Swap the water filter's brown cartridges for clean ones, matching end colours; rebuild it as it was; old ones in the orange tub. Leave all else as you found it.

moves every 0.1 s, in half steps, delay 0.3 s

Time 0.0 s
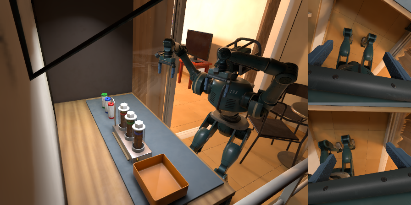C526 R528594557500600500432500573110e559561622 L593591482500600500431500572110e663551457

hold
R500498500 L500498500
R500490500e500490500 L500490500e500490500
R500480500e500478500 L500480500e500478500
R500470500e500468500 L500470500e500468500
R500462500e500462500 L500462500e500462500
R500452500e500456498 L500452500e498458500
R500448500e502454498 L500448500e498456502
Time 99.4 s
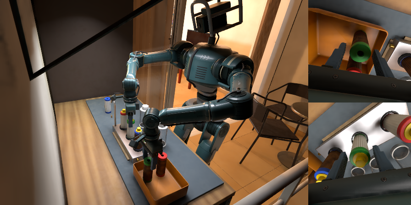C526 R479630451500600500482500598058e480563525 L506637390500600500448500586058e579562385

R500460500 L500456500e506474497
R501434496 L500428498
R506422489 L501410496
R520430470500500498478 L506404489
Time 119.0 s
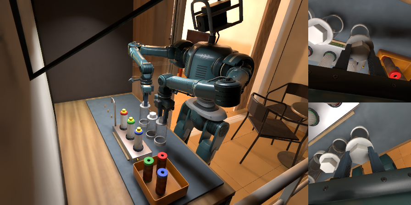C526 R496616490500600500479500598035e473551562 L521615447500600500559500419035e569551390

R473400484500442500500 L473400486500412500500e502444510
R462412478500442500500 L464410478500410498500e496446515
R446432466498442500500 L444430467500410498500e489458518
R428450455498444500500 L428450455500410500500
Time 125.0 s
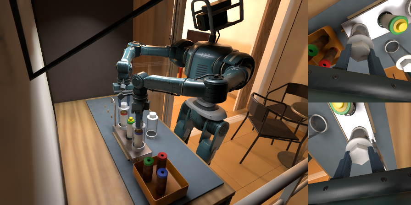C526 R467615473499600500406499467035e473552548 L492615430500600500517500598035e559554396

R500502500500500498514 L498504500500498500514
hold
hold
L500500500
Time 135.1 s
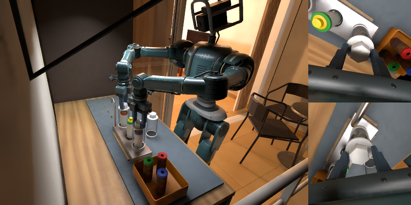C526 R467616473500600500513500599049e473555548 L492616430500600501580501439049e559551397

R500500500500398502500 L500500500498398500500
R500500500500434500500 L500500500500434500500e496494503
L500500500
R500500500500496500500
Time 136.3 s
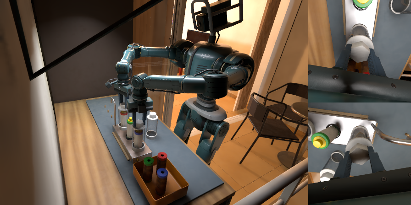C526 R467616473500600500425500566035e473554548 L492616430500600500594500533035e559550397

R500502500502610500500 L500500500500608500500
R500502500502608500500 L500500500502608500500
R500502500502608500500 L500500500502608500500
R500502502502610500500e500494498 L500500500502610500500
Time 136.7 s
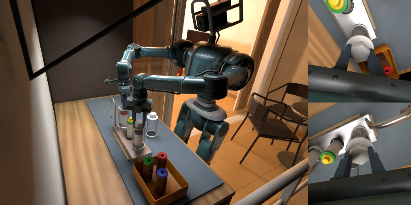C526 R467616473500600500476500597035e473555548 L492616430500600500596500472035e559550397

R500502502502610498500 L500500500502610500500
R500502502504610497500 L498500500502610500500
R500502502504608497500 L498500500502608500500
R500502502504610497500 L500500500502610500500
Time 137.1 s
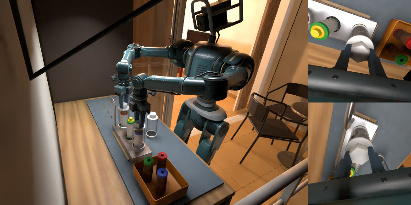C526 R467617473499600499553501585035e473554548 L492617430500600500547500412035e559551397

R500502502504610497500 L500500500502610500500
R500502502503610495500e501502494 L498500500502610500500e498496502
R500500502501610496500 L498500500502608500500
R500500502501610496500e500494498 L498500500502610498500e502500500
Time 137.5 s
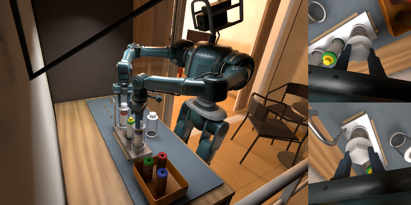C526 R467617473499600499598501520035e473554548 L492617430500600500469500405035e559552396

R500500500501610496500 L500500500502610498500
R500500500501610496500 L500500500502610498500
R500500502501610496500 L500500502500610498500
R500500502502610498500 L500500502500610498500
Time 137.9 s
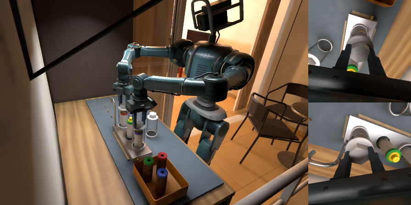C526 R467617473499600500582501443035e473554548 L492617430499600500410499457035e559552396

R500500502502610498500 L500500502500610498500
R500500500502608498500 L500500502500608498500
R500500500502608498500e500494498 L500500500500608498500e496502501
R500500500502608498500 L500500500500610498500
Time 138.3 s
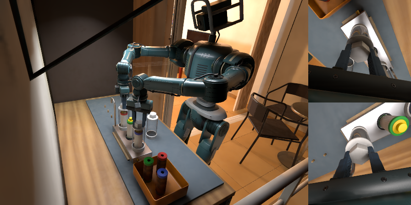C526 R467617473499600500516500401035e473554548 L492617430499600500407499536035e559553396

R500502500502610498500 L500500502500610498500
R500502502502610498500 L500500502500610498500
R500500502502602498500 L500500500500604498500
R500500500502566498500 L500500500500566498500
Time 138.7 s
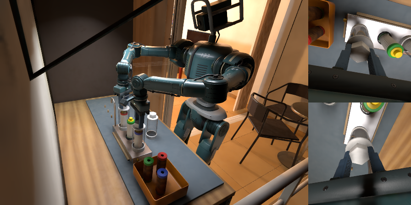C526 R467617473499600500440499420035e473553548 L492617430499600500461500592035e559554396

L500500500500522498500
hold
hold
R500500500500500498514 L500500500500500498514
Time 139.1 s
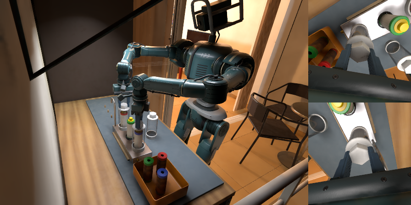C526 R467617473499600500406499467035e473553548 L492617430499600500519500598035e559554396

hold
hold
R500500502502500498500
R502500500502494498500 L500500500500494500500
R502500500500458500500 L500500500500458500500
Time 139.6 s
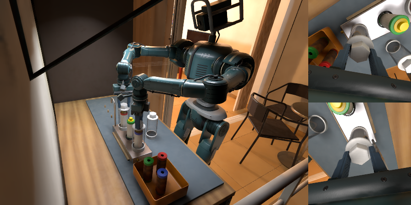C526 R467617473499600500406499467045e473553548 L492617430500600500519500598046e559554396

R500502500498420500500 L500500500500420500500e502494498
R500500500498402500500 L500500500500400500500
R500500500498398500500 L500500500498398500500
R500500500498394500500e500494500 L502500500500396500500e500500498
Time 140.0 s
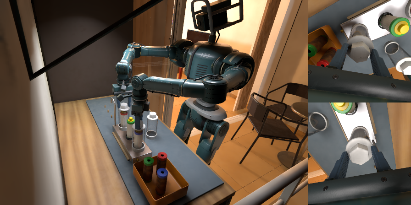C526 R467617473500600500411500455049e473553548 L492617430500600500506500600049e559554396

R500500500500396500500 L500500500500398500500
R500498500500398500500 L500500500500398500500
R500500500498398500500 L500502500500398500500
R498500500498398500500e499502504 L500500500500398500500e498494500
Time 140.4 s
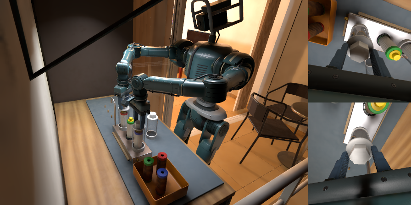C526 R467617473500600500465500406049e473554548 L492617430500600500437500577049e559553396

R500500500498398500500 L500500500500396500500
R500500500498396500500 L500500500500396500500
R500502500498396500500 L500500500500396500500
R500500500498396502500 L500498500500396500500
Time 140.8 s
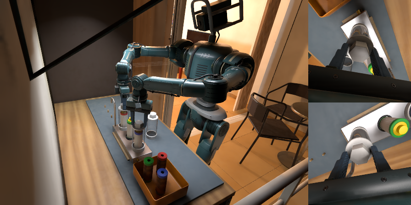C526 R467617473500600500538500408049e473554548 L492617430500600500401500513049e559553396

R500500500498396502500 L500500500500396500500
R500500500498396500500 L500500500500396500500e498492502
R500500500500396500500e500500498 L500500500500396498500
R500498500500396500500 L500498500500396498500
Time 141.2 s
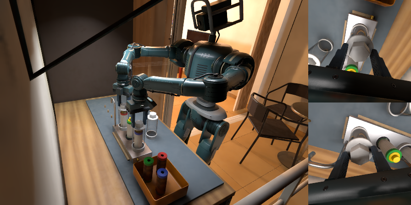C526 R467617473500600500595500468049e473554548 L492617430500600501425500434049e559553396

R500498498498396500500 L500498500498396500500
R502502500498398500500 L500502500498396500500
R500500500498398500500 L500500500500398500500
R500500500500396500500 L500500500500396500500
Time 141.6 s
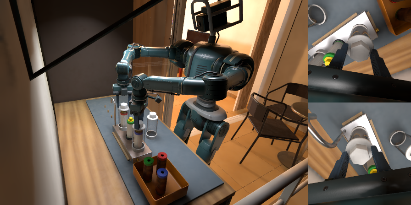C526 R467617473500600500594500534049e473554548 L492617430500600501483501402049e559551397

R500500500500404500500 L500500500500404500500
R500500500500440500500 L500500500500440500500
R498500502500478500500
hold
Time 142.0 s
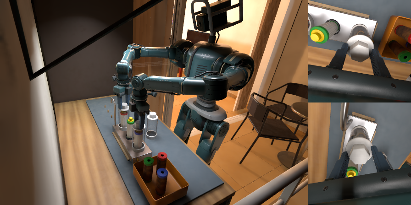C526 R467617473500600500544500590049e473555548 L492617430500600500556500417049e559551397

R500500500500500500460 L500500500500500500460
R500500500500500500460 L500500500500500500460
R500500500500500500460 L500500500500500500460
R500500500500500500460 L500500500500500500464
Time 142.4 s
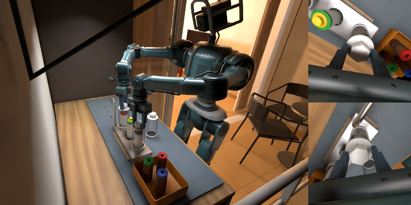C526 R467617473500600500519500598049e473555548 L492617430500600501576501435048e559551397

hold
hold
R500500500500508500500e500494498 L500500500500506500500
R500500500500542500500e500494500 L500500500500536500500
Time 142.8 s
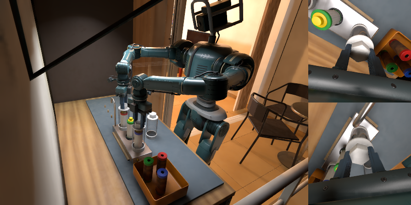C526 R467617473500600500518500598036e473555548 L492617430500600501576500435036e559551397

R500500500502580500500 L500500500500570500500
R500500500502598500500 L500500500500586500500
R500500502502602500500 L500500500500588500500
R500500500502602500500 L500500500500588500500
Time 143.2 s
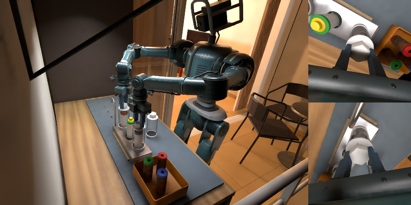C526 R467617473500600500539500592035e473555548 L492617430500600500563500422035e559551397

R500500500502604498500 L500500500500590500500
R500500500502604498500e499494496 L500500500500590500500
R500500500504604497500 L500500500500590500500
R500500500504604497500 L500500500500590500500
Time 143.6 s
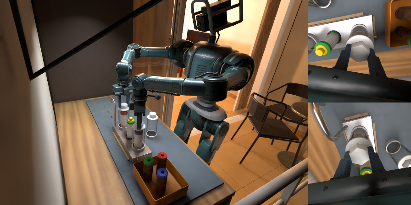C526 R467617473499600499591501541035e473555548 L492617430500600500503500400035e559552397

R500500500502602498500 L500500500502588500500
R500500500502602498500 L500500500502588500500
R500500500502602498500 L500500500502588500500
R500500500502604498500 L500500500502590500500e500498500
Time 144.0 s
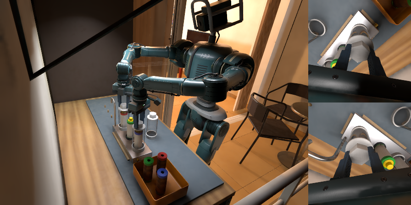C526 R467617473499600500594501467035e473554548 L492617430500600500441500419035e559553397

R500500500502602498500 L500500500502588500500
R500500500502602498500 L500500500502588500500
R500500500502604498500 L500500500502590500500
R500500500501604496500 L500500500502590500500
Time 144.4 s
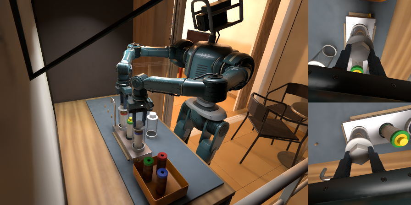C526 R467617473499600500546500411035e473554548 L492617430500600500404500472035e559553396

R500500500501596496500e500494500 L500500500502584498500e502502498
R500500502502562498500 L498500500502554498500
hold
R500500500500510500500 L500500500500510500500
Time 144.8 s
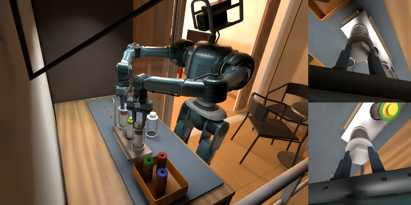C526 R467617473499600500474500404035e473554548 L492617430499600500407500535035e559553396

hold
hold
R498500500500508500518 L500500502500506500519
hold
hold
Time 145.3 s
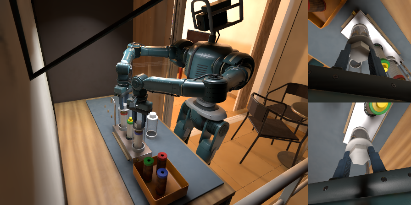C526 R468617473500600500459500409038e473553548 L492617430500600500412500548037e559554396

L500500500500504500500
hold
R502492500
R502486500
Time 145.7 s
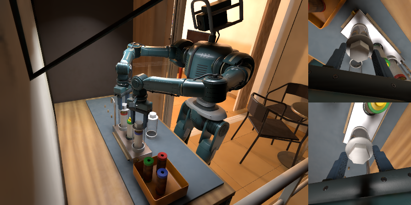C526 R467617473500600500456500410056e473553548 L492617430500600500413500549056e559554397

R500480500
R500478500 L500498500
R498474500 L500488500
R498472502500496500500 L500474500
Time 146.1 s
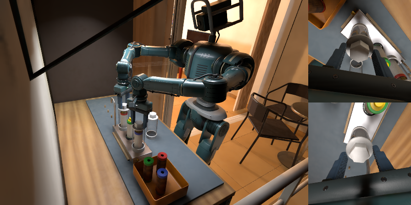C526 R467615473500600500456500410056e473553548 L492617430500600500414500550056e559554397

R495472509500478500500 L500462500
R492474513500456500500 L501456504500496500500
R489480518500434500500 L507456517500480500500
R486484525500418500500 L511462531500460500500
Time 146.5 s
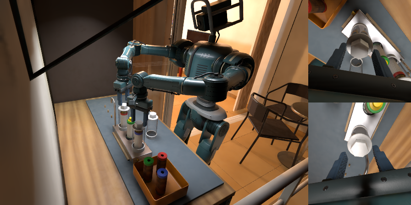C526 R467610473500600500458500409056e473550548 L492614430500600500414500550056e559552396

R482488527498410500500 L517474542500436500500e499476504
R480494530498408500500 L520486547500420500500
R482498529500408500500 L522494551500412500500
R482500529500408500500 L522498551500412500500
